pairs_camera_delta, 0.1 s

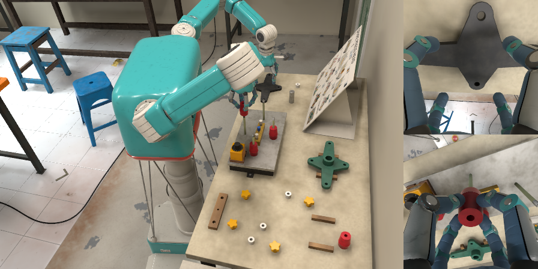R 153 -108 1306, 11 73 67, 98 -19 5, 25, tips 0 -19 123, 18 0 123, 0 20 123, -20 0 122. L 298 -267 1657, 11 74 66, 51 53 -68, 95, tips 0 54 123, 54 0 123, 0 -54 123, -54 0 123. Base. Camera 983, -13 -74 -66

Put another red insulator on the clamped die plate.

R: position x=+0 y=+4 z=+4 grip=-15 thumb thumb_x=+0 thumb_y=+12 thumb_z=-6 index index_x=-17 index_y=+0 index_z=-9 middle middle_x=+0 middle_y=-19 middle_z=-9 ring ring_x=+17 ring_y=+0 ring_z=-8 | L: position x=+0 y=+0 z=+0 grip=+1 thumb thumb_x=+0 thumb_y=+0 thumb_z=+0 index index_x=+0 index_y=+0 index_z=+0 middle middle_x=+0 middle_y=+0 middle_z=+0 ring ring_x=+0 ring_y=+0 ring_z=+0
